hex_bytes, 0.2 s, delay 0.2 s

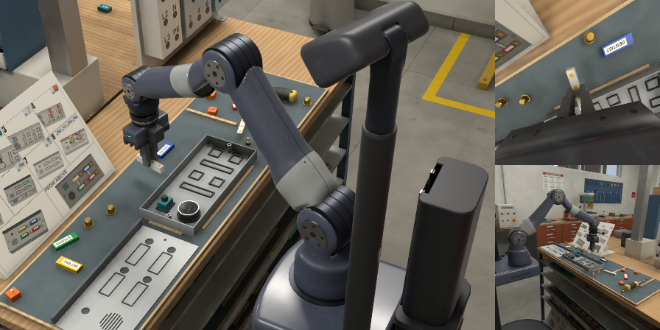R -259 1216 1481, 0 100 0, 64 0 77, 13. Base. Camera 1293, -1 64 77, 100 2 0

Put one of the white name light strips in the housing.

6969A57FE7F67F3741FFF800800800
